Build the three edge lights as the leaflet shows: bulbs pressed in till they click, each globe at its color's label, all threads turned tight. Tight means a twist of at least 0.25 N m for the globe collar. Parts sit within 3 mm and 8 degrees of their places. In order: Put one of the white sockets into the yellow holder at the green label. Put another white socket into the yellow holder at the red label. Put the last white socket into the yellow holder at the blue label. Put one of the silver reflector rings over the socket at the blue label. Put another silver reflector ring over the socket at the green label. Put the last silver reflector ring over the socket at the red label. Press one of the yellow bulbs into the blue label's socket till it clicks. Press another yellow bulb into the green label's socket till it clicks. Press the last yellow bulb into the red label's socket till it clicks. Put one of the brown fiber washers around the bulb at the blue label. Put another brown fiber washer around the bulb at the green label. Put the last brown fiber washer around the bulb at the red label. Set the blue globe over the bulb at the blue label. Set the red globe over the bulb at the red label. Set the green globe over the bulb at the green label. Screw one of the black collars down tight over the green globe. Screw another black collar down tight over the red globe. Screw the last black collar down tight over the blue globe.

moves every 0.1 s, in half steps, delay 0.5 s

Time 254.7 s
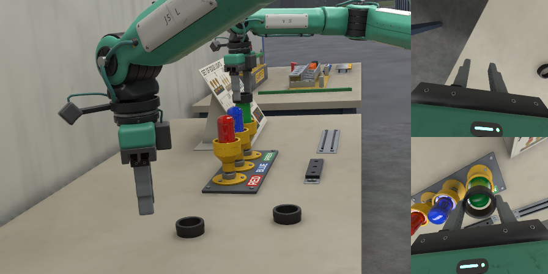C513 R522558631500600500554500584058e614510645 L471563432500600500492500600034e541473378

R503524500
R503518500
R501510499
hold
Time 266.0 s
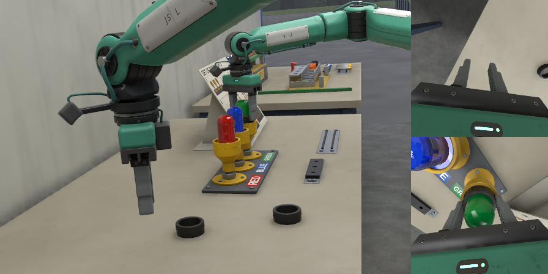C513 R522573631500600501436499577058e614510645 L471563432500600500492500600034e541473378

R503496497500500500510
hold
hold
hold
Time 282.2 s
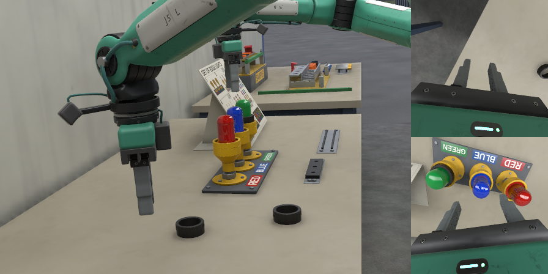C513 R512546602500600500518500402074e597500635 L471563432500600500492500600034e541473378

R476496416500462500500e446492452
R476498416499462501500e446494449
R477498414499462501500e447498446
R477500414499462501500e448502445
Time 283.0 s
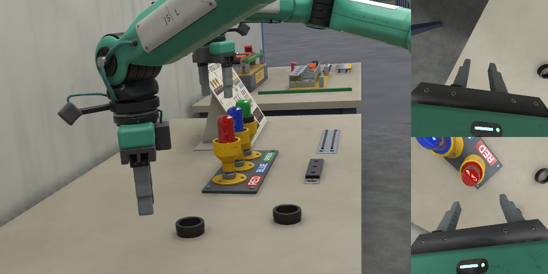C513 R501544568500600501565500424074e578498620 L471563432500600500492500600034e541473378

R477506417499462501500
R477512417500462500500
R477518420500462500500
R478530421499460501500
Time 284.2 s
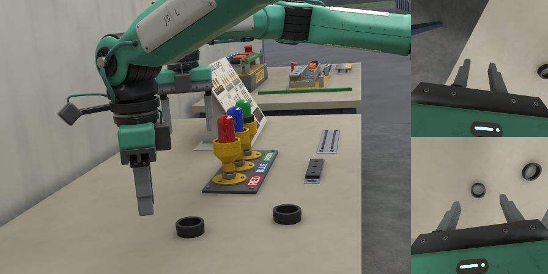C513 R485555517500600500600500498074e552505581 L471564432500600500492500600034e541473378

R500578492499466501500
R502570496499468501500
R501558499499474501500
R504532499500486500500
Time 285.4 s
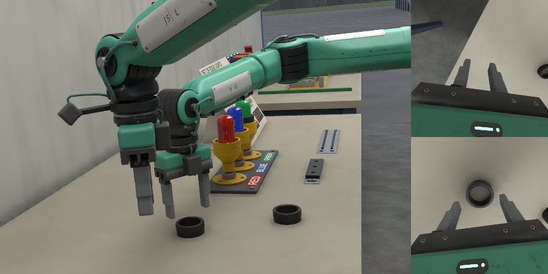C513 R481592506500600500583500556074e547526570 L471564432500600500492500600034e541473378

hold
R501510501
R501524501
R503532500
R503532500
R501524501
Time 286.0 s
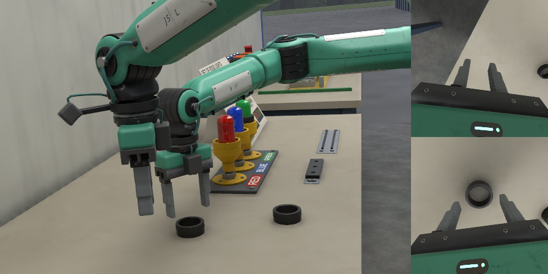C513 R481592506500600500583500556074e547526571 L471564432500600500492500600034e541473378

R501516501
R503508500
R504502502
hold
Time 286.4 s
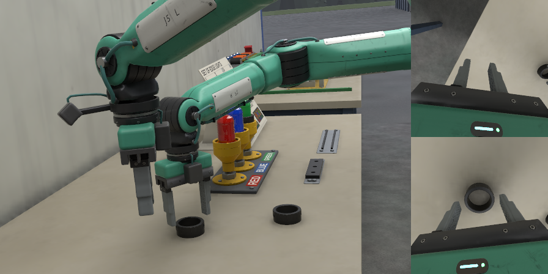C513 R481597506500600500583500556074e547528570 L471564432500600500492500600034e541473378

hold
R501496501500498500481
hold
hold
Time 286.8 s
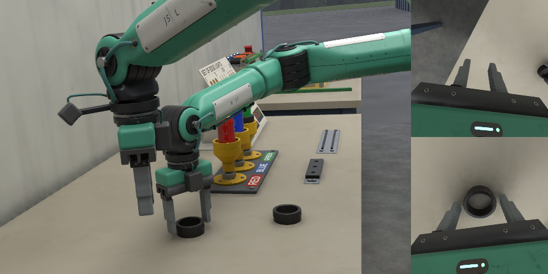C513 R481601506500600500583500556074e547531570 L471564432500600500492500600034e541473378

hold
R504494502
R504476504499494501500
R507454513499488501500
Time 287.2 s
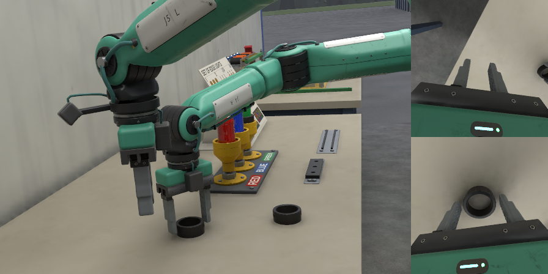C513 R481601506500600500583500556061e547530570 L471564432500600500492500600034e541473378

R512432533500478500500
R520418553500470500500
R525418570500464500500e519450567
R527424579500464500500
R530428584500464500500
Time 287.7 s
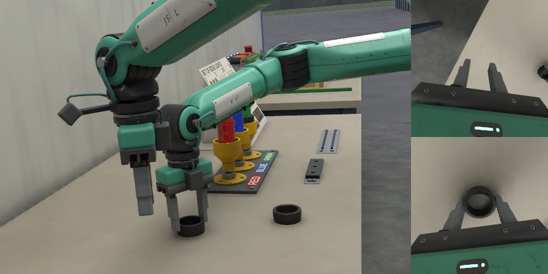C513 R481598506500600500581500559058e548528572 L471564432500600500492500600034e541473378

R531434586500464500500
R533436590500462500500
R533438590500464500500
R531442592500464500500
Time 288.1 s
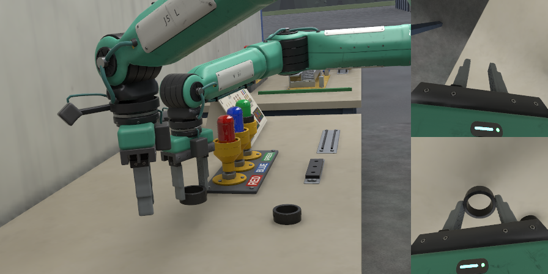C513 R484584516500600500569500573058e550521582 L471564432500600500492500600034e541473378

R531442594500464500500
R534446594501464499500
R534448594501464499500
R534452597500464500500
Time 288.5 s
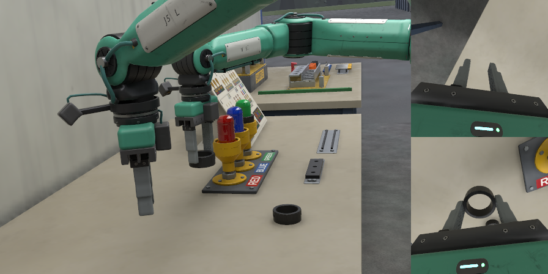C513 R491569535499600500544501590058e560512602 L471564432500600500492500600034e541473378

R534460597500464500500e552488553
R531476589500468500500e548494545
R526494574500474500500e540502537
R518516549500480500500
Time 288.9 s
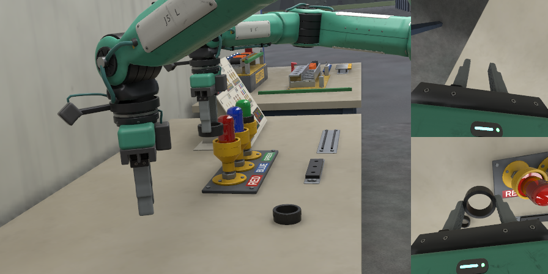C513 R497559552499600500523500597058e568508613 L471564432500600500492500600034e541473378

R511528526503486500500
R507522510501492499500
hold
hold
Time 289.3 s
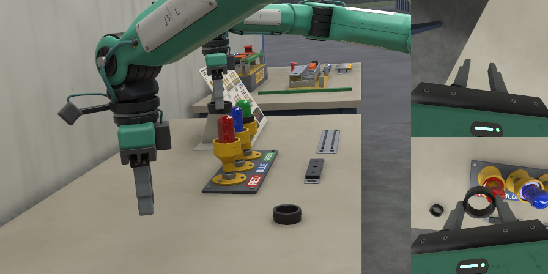C513 R504551572500600499497501600058e580506625 L471563432500600500492500600034e541473378

hold
hold
hold
R501500499
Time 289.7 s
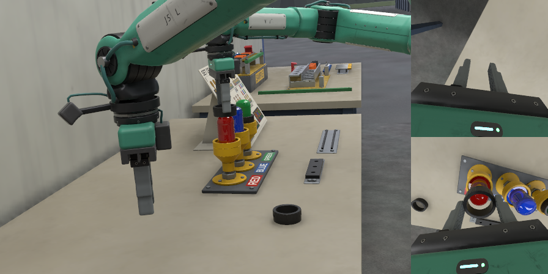C513 R506555579500600500486500599058e584508629 L471564432500600500492500600034e541473378

hold
R501498499
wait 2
R503508500
R500518500
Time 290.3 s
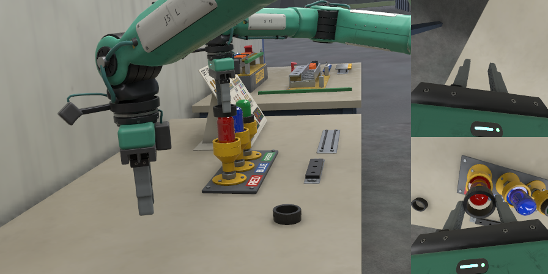C513 R506555579500600500486500599058e584509629 L471563432500600500492500600034e541473378

R500528500
R500534500
R503540500
R504538502
R504534502
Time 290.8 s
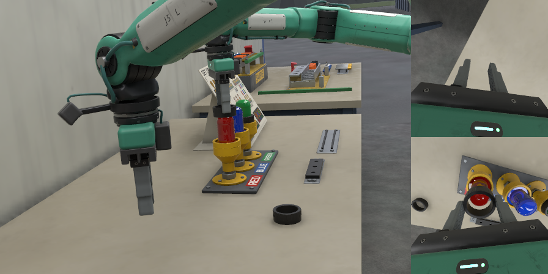C513 R506556578500600500486500599058e584509629 L471563432500600500492500600034e541473378

R503530500
R503524500
R503518500
R503510500
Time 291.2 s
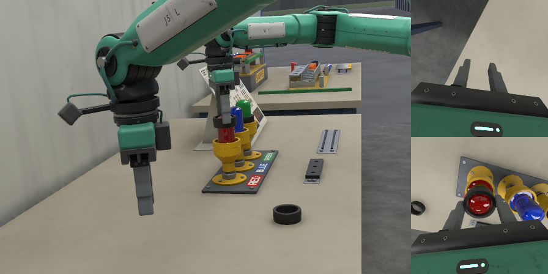C513 R506563578500600500486500599058e584512629 L471564432500600500492500600034e541473378

hold
hold
R503498500500544500500
R503498500500588500500e497494497
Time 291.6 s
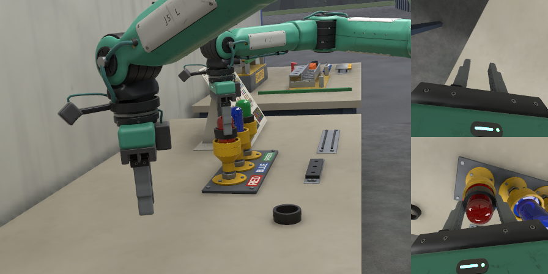C513 R506570578500600500486500599058e584515629 L471564432500600500492500600034e541473378

R503498500500610500500
R501498499500612500500
R501498499500612500500
R501498499500610500500
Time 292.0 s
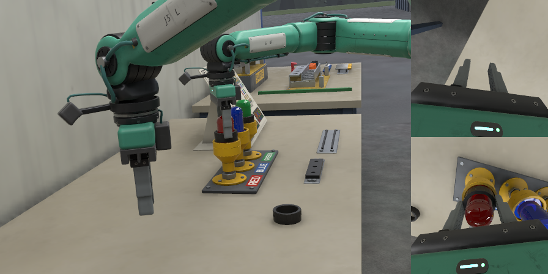C513 R506571579500600500486500599058e584516629 L471564432500600500492500600034e541473378

R501498499500610500500e497492497
R501498499500610500500
R501498499500612500500
R501498499499612499500
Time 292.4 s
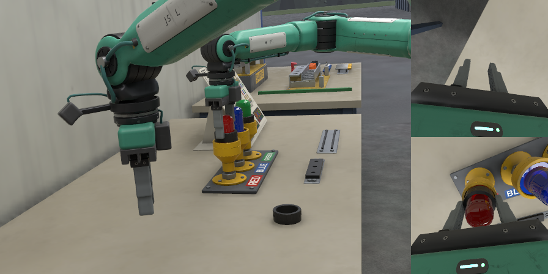C513 R506571579500600500554500584058e584515629 L471563432500600500492500600034e541474378

R500498497499612499500
R500498497499610499500e496492496
R500498497500610497500
R500498497500612497500
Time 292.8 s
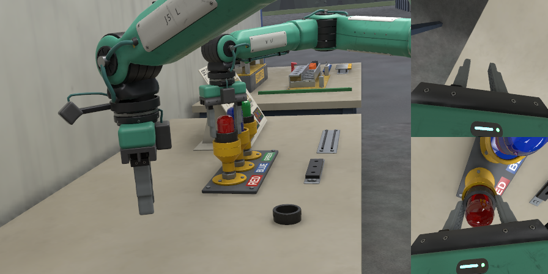C513 R506571579499600500598501521058e584514630 L471563432500600500492500600034e541473378

R499498499500612500500
R499498499500612500500
R500498500500612500500e496492496
R500498500500612500500
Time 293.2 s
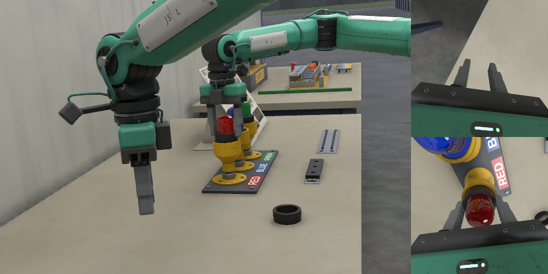C513 R506571579499600500583500444058e584513629 L471563432500600500492500600034e541473378

R500498500500610500500
R500498500500610500500
R500498500500612500500
R500498500500612500500e495490494
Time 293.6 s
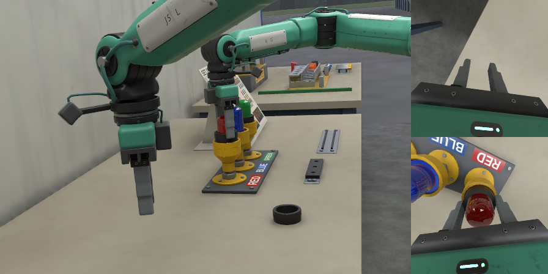C513 R506571579500600500518500402057e584512629 L471563432500600500492500600034e541473378

R500498500500612500500
R500498500500612500500
R500498500500610500500
R500498500501610499500
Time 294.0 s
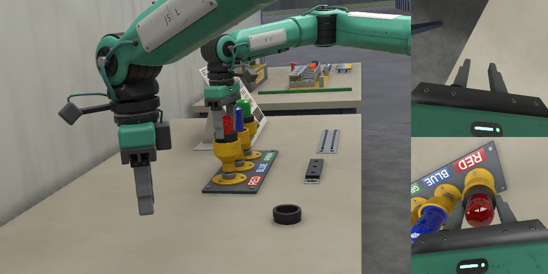C513 R506571579500600500442500419057e584511629 L471563432500600500492500600034e541473378

R500498500501610499500e492488491
R500498500500606500500
R500498500500566500500
R500498500500526500500
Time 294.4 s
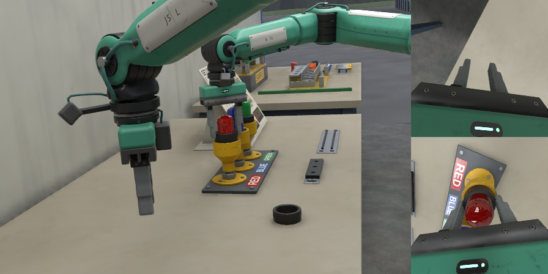C513 R506571579500600500400500496057e584509629 L471563432500600500492500600034e541473378

hold
hold
R501498499500500500510
hold
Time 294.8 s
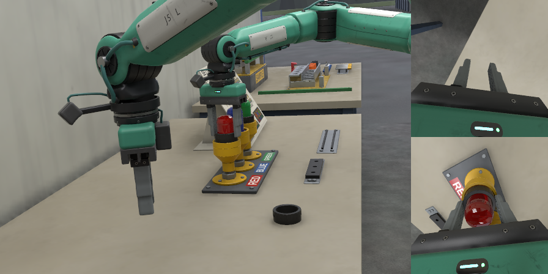C513 R506571579499600500424500565057e584507628 L471563432500600500492500600034e541473378

hold
hold
R501496501499492501500
R501498501499456501500
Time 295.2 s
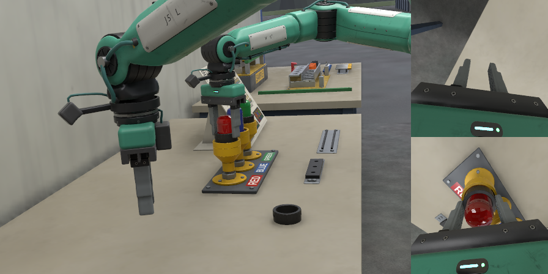C513 R506571579500600500428500569057e584507628 L471563432500600500492500600034e541473378

R503498500500416500500
R503500500500394500500
R503498500500390500500e494508497
R504498502501390501500
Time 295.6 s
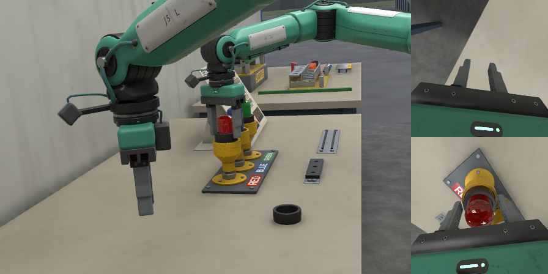C513 R506572578500600500428500569067e584507628 L471564432500600500492500600034e541473378

R503498500501390501500
R503500500500390500500
R500498500499392501500e494508497
R501498501499390501500
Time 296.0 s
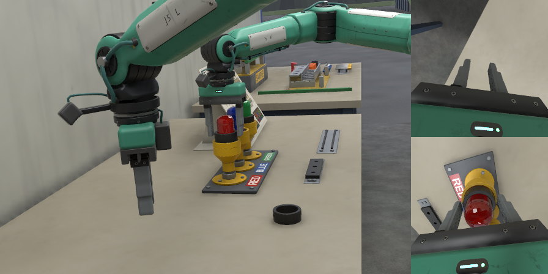C513 R506571578500600500403500526067e584508628 L471563432500600500492500600034e541473378

R503498500500390500500
R503500500501390501500
R503498500500390503500e494506497
R503498500499390501500
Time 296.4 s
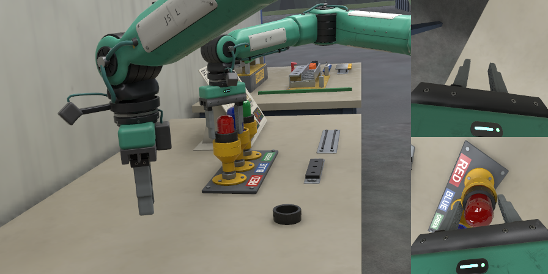C513 R506571578500600500414500450067e584510629 L471563432500600500492500600034e541473378

R503498500500392500500
R501498501500390500500
R501498501500390500500e499502499
R503498500499390501500
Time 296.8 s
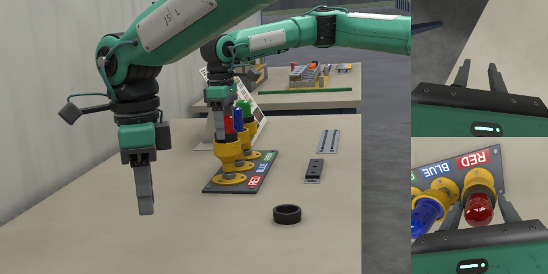C513 R506572578500600500485500401067e584512629 L471563432500600500492500600034e541473378

R503498500499392501500
R503498500501390501500
R501500501501390501500
R503500500500390500500e494506497
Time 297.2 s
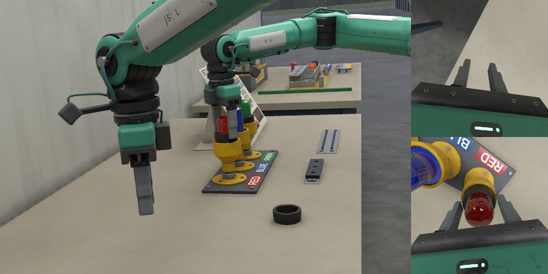C513 R506571578500600500551500414067e584513629 L471563432500600500492500600034e541473378

R503498500500392500500
R503496500499390501500
R503500500499390501500
R501500501500390500500e497500497
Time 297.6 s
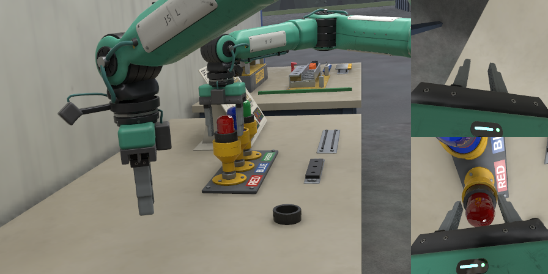C513 R506571578500600500599500486067e584514629 L471563432500600500492500600034e541474378

R501498501501392501500
R503496500501390501500
R503498500500390500500
R503500500500392500500
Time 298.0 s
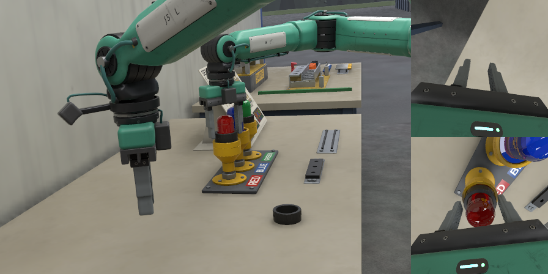C513 R506571578500600500585500552067e584515629 L471564432500600500492500600034e540473378

R503498500500398500500
R503498500500434500500
R501498501500474500500
hold
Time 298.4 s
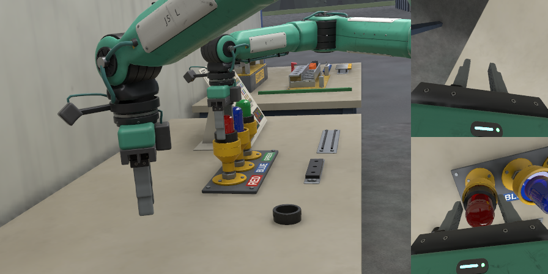C513 R506571578499600500523500597067e584515629 L471564432500600500492500600034e541473378

R503498500
R503498500500500500487
hold
hold
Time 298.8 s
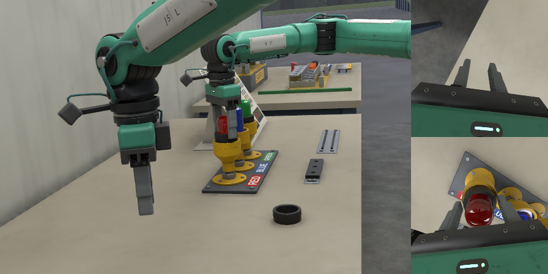C513 R506571578500600500456500590067e584517629 L471563432500600500492500600034e541473378

hold
R503498500500508500500
R503498500500544500500e497494497
R503498500500584500500
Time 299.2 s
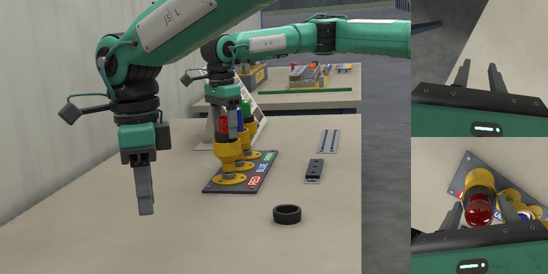C513 R506571579500600500456500590058e584517629 L471564432500600500492500600034e541473378

R503498500500606500500
R503498500500608500500
R501498499500608500500
R501498499500610500500e497492497
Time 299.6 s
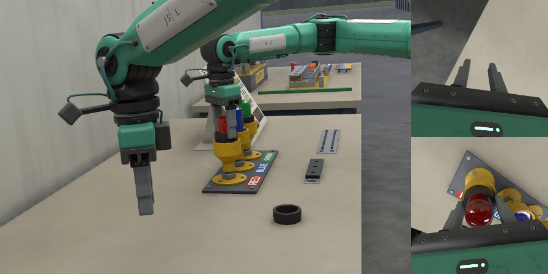C513 R506571579500600500457500591058e584517629 L471563432500600500492500600034e541473378

R501498499500610500500
R501498499500608500500
R501498499499610499500
R501498499499610499500
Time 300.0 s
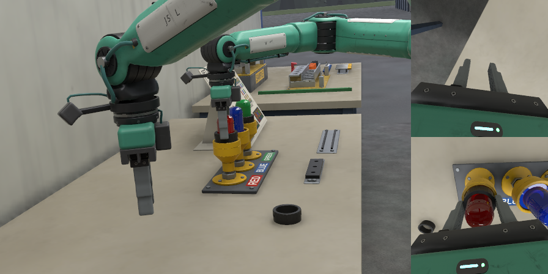C513 R506571579500600500532500595058e584516630 L471563432500600500492500600034e541474378

R501498499500612500500e497494497
R501498499501610499500
R500498497499608499500
R500498497499608499500
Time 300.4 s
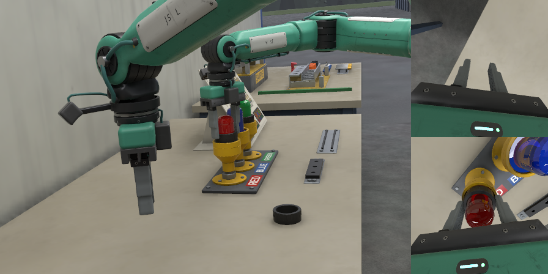C513 R506571579499600500585500552058e584515629 L471563432500600500492500600034e541473378

R500498497499610499500e496492496
R500498497500610500500
R499498499500610500500
R499498499500610500500
